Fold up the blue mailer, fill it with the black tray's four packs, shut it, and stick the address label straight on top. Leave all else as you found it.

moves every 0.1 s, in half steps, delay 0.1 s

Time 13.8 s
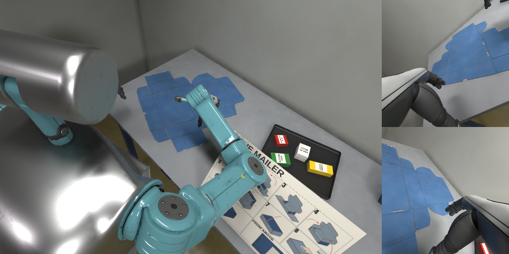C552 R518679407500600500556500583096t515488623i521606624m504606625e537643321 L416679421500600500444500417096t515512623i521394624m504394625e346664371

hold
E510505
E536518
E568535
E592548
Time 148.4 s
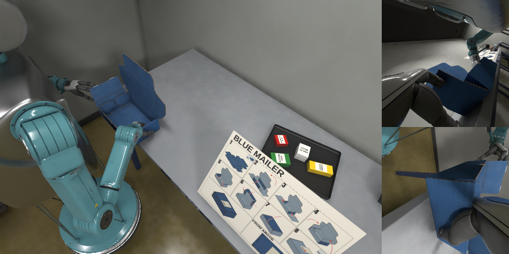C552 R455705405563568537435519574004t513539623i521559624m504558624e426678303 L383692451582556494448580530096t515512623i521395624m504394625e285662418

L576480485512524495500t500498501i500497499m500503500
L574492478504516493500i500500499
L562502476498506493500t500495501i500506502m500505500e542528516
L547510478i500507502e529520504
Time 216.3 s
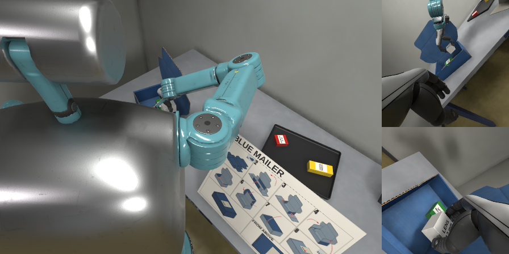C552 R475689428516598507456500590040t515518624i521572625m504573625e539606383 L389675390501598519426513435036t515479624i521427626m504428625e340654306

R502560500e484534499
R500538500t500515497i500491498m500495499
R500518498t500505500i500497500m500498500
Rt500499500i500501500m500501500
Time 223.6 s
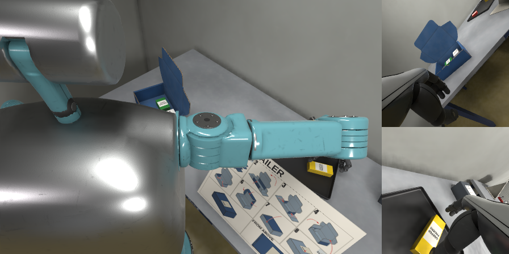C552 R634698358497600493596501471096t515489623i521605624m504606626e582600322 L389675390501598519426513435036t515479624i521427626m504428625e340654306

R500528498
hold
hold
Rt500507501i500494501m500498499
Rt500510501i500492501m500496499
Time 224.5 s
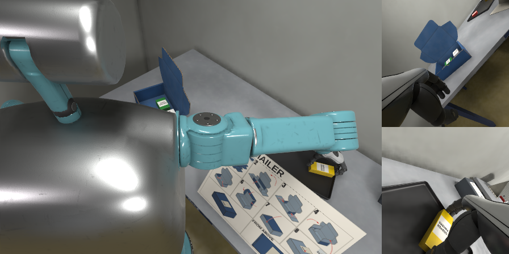C552 R634703358498600493596500471088t515497624i521599625m504601625e580603328 L389675390501598519426513435036t515479624i521427626m504428625e340654306

R500500500t500506501i500495501m500499500
Rt500515501i499490501m500497500
Rt500523501i499486502m500495501
Rt501524501i499486502m500494501
Ri500485502m500493501
Rt501522500
R500500500
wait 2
R500468500
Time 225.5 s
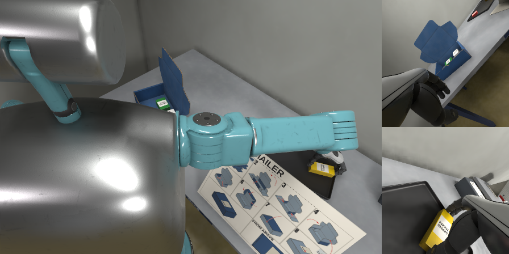C552 R634703358497600493595500470084t515499624i521599625m504599625e580603328 L389675390501598519426513435036t515479624i521427626m504428625e340654306

R498432500
R490410504500498500500
R476408511500494500500
R449426526500488502500
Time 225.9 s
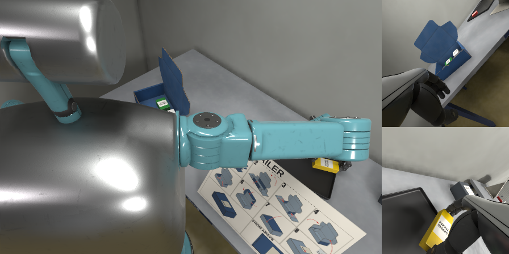C552 R633692359498600493596500471084t515499624i521599625m504599626e582598319 L389675390501598519426513435036t515479624i521427626m504428625e340654306

R424450539500482502500
R408472546500480502500
R402484548498480504500
R402492548498480504500
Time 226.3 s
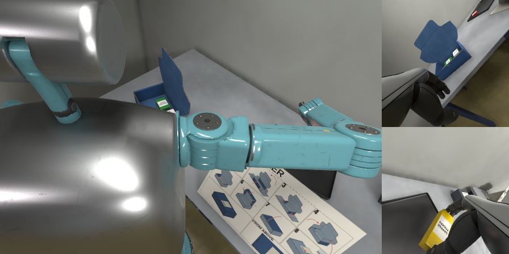C552 R619680366498600493598501482084t515499624i521599625m504599626e582595311 L389675390501598519426513434036t515479624i521427626m504428625e340654306

R402496548500478504500
R402500546500478504500
R402500544500478504500
R400500543498476504500
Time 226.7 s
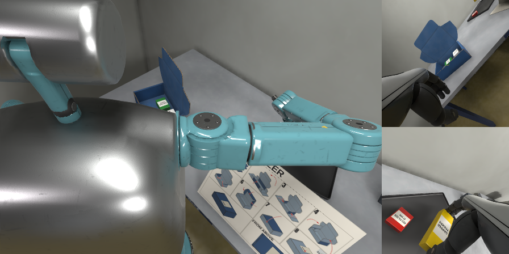C552 R598679376497600493600503497084t515499624i521599625m504599626e582596315 L389675390501598519426513435036t515479624i521427626m504428625e340654306

R398500539498476504500
R397502533498474504500
R395502527498472504500
R393500523498472504500
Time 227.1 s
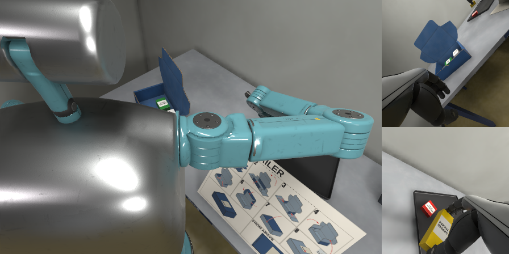C552 R577679384497600491599505515084t515499624i521599625m504599626e581598324 L389675390501598519426513434036t515479624i521427626m504428625e340654306

R393500519496472504500e489510557
R392500513496470504500e485506561
R394500509496468504500e481510561
R392500503496468504500e479514561
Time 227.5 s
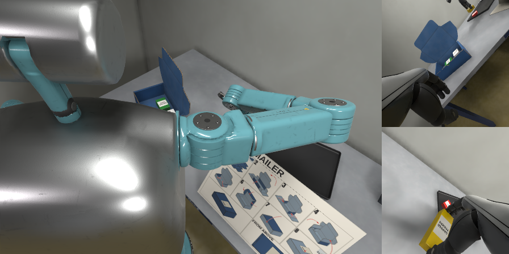C552 R554679388496599488593507536084t515499624i521599625m504599626e579600336 L389675390501598519426513434036t515479624i521427626m504428625e340654306

R392500499496468504500
R392500495494466504500
R392500493494466504500
R391500489494464506500
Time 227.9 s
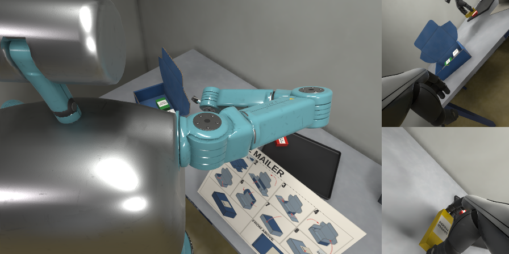C552 R531679387497599485582511557084t515499624i521599625m504599626e573604350 L389675390501598519426513434036t515479624i521427626m504428625e340654306

R393500489496464506500e449516568
R394500493496464504500e439514573
R394498497496462504500e433514571
R396498503498462504500e431514563
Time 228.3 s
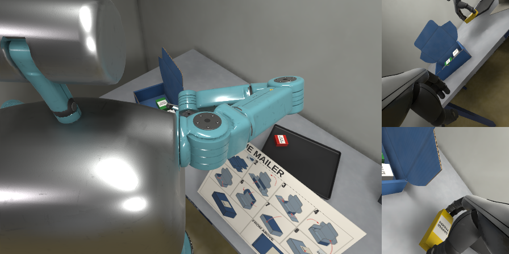C552 R509679385499598481564515576084t515499624i521599625m504599626e562608365 L389675390501598519426513435036t515479624i521427626m504428625e340654306

R402496510498462504500t502522500i498484502m501493500e430510555
R407494520500462504500e436504547
R411494530502462504500e438498541
R418494540504462504500e444492535
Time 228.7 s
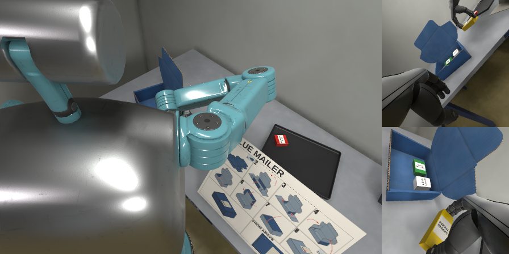C552 R488678387502598480540517590084t516499624i521599625m504599625e547610377 L389675390501598519426513434036t515479624i521427626m504428625e340654306

R424492547504462502500
R431490559506462502500
R437490569506462504500
R446488581508464504500
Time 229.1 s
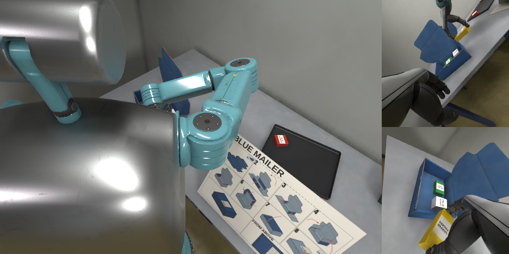C552 R471677397507598484513515598084t516499624i520599625m504599625e536608384 L389675390501598519426513434036t515479624i521427626m504428625e340654306

R452488588510464504500e480482511
R458490596510464504500e480480511
R460492600512464503500e480484509
R462498600512464503500t500522500i500484502e478496507
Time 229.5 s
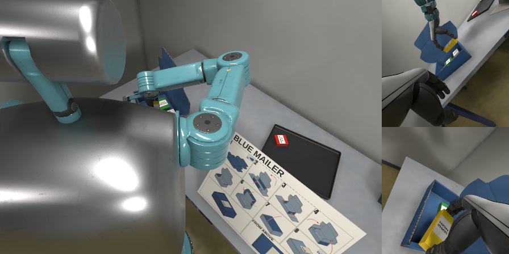C552 R460675416508599492486509599084t516499624i520599625m504599625e531604387 L389675390501598519426513434036t515479624i521427626m504428625e340654306

R464508598510464504500e472504507
R468534586508470504500e468518505
R475550571508476504500e464530504
R488540541506486504500e478524501
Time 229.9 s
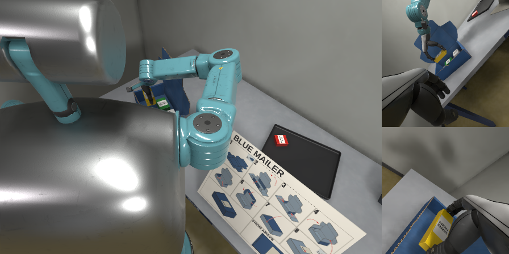C552 R452677436508600500462503592084t516499624i521599625m504599625e524605388 L389675390501598519426513434036t515479624i521427626m504428625e340654306

R499516514504494502500e496510500
hold
R502500500
hold
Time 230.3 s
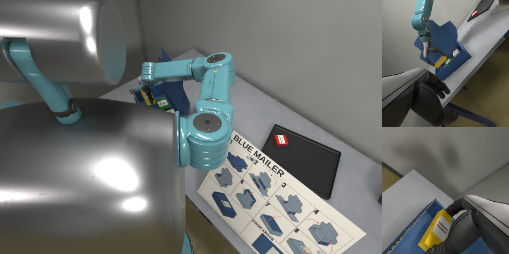C552 R451682441506600503455500589084t516499624i521599625m505599625e521608389 L389675390501598519426513435036t515479624i521427626m504428625e340654306

R500520500
R500554500
R498578500
R500584500
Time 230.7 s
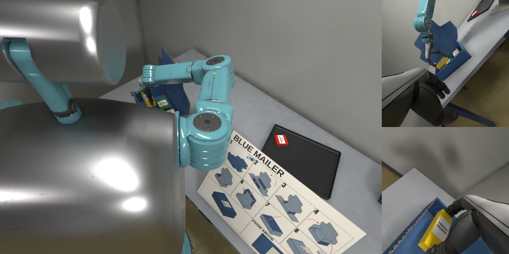C552 R451687441506600503455500590084t516499624i521599625m505599625e520611388 L389675390501598519426513435036t515479624i521427626m504428625e340654306

R500572498e477540489
R500550498
R498526500t500511501i500492501m500496500
Rt501500500i500500501m500499500
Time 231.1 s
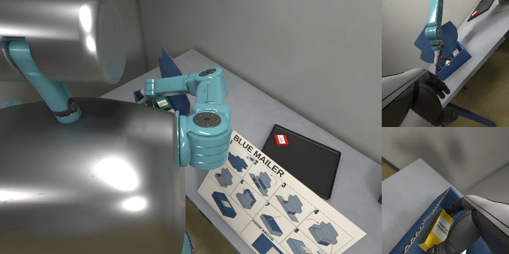C552 R450702441506600503456500590084t516499624i521599625m505599625e515620386 L389675390501598519426513435036t515479624i521427626m504428625e340654306

Rt500499500i500501500m500501500
R502502500t500499500i500502500m500502500
Rt500499500i500502500m500503500
Rt500499500i500503500m500503500
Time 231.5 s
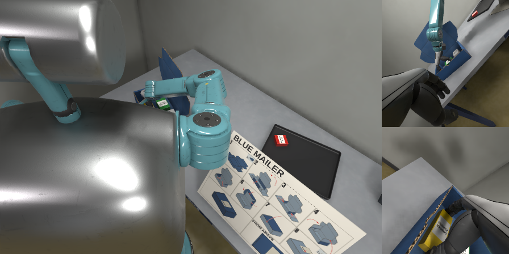C552 R450703441506600503456500590089t516496624i521600625m505600625e515621386 L389675390501598519426513435036t515479624i521427626m504428625e340654306

R500500500t500494500i500504499m500505500
Rt499494500i500501500m500502500
Rt499496500i500499500m499500500
hold
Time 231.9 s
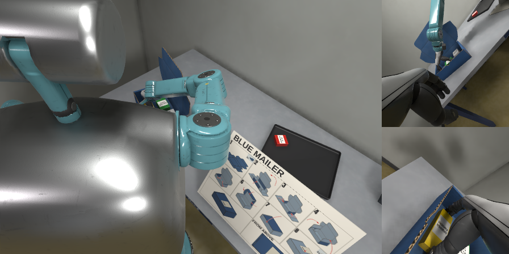C552 R450703441506600503456500590096t516491624i521604625m505605625e515621386 L389675390501598519426513435036t515479624i521427626m504428625e340654306

Rt500501500
Rm500499500
hold
hold
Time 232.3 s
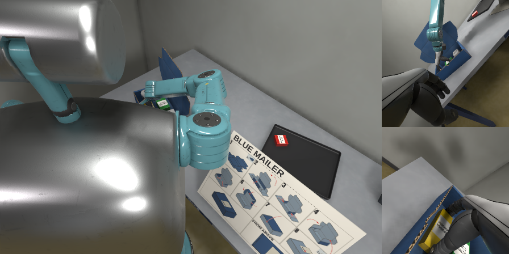C552 R450703441506600503456500590096t515490624i521603625m504603625e515621386 L389675390501598519426513435036t515479624i521427626m504428625e340654306

R500462500
R500424500
R504404498500502500500e531440515
R507408486496506498500t500503501i500495501m500497500e531438511
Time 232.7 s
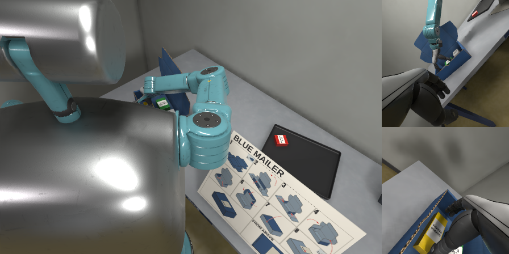C552 R450695441506600504456499590096t515491624i521603625m504603625e518617387 L389675390501598519426513435036t515479624i521427626m504428625e340654306

R524424459492514496500t500509501i500493501m500492500e536448504
R541444432488524495500t500511500i500494500m500489500e548460496
R552466416486530495500i500496499m500495500e550474490
R556480409484532493500t500501499i500497499m500496500e544484488
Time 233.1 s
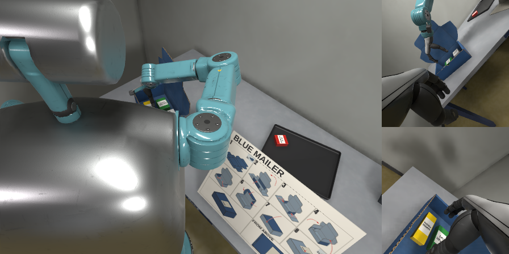C552 R455679433508600499465504593081t515499625i521596626m504596625e526606388 L389675390501598519426513435036t515479624i521427626m504428625e340654306

R556492407484532493500t500501500i500499500e538490488
R558498407484534491500t499500500i500497500m500498500
R560502407484534491500t500501500
R562504409484534493500i500498500
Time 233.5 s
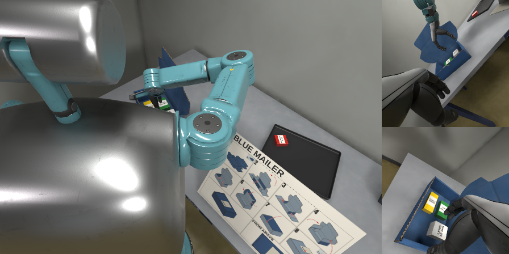C552 R467676413511598486488515598075t515502624i521593625m504592625e535604385 L389675390501598519426513435036t515479624i521427626m504428625e340654306

R570506413486536493500
R576508420488538493500e545504474
R583508428490538492500e549500470
R591506438492538492500
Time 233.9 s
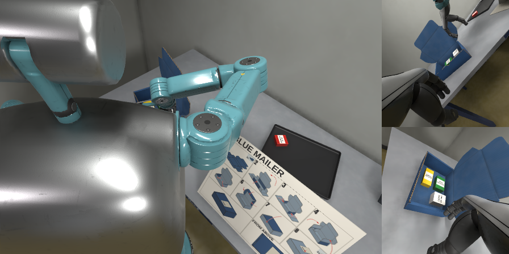C552 R481677395510596475513524596074t515503624i521591625m504592625e544605380 L389675390501598519426513435036t515479624i521427626m504428625e340654306

R598508452496540492500
R604508463500540494500
R609506477502538494500
R612506491506538494500e569484425
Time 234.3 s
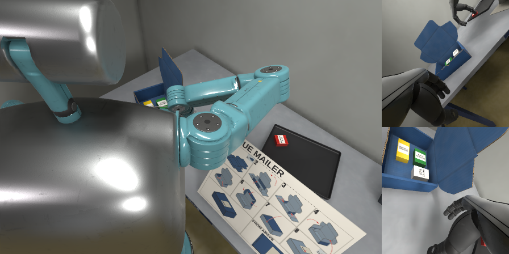C552 R501678384506595470541525588074t515503624i521591625m504592625e558605369 L389675390501598519426514435036t515479624i521427626m504428625e340654306

R610506503508536494500
R609506513510534494500
R609506519512532493500
R609504523514532493500
